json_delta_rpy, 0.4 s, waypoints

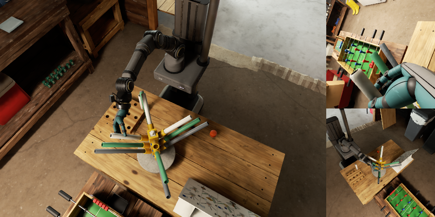R 721 94 1104, 65 75 -13, 40 -48 -78, 15, tips 10 23 107, 19 50 105, 2 51 106. Base. Camera 921 433 1918, -42 -27 -87, -49 87 -3

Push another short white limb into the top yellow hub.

{"arm": {"position": {"x": -1.2, "y": 1.1, "z": -1.5}, "rotation": {"roll": 0.0, "pitch": 0.1, "yaw": 0.1}, "grip": 0.39, "thumb": {"thumb_x": -1.6, "thumb_y": -14.0, "thumb_z": -2.0}, "index": {"index_x": 0.1, "index_y": 7.1, "index_z": -1.0}, "middle": {"middle_x": 0.0, "middle_y": 8.0, "middle_z": -1.0}}, "base": {"forward": 0.0, "left": -0.1, "turn_left": 0.0}}
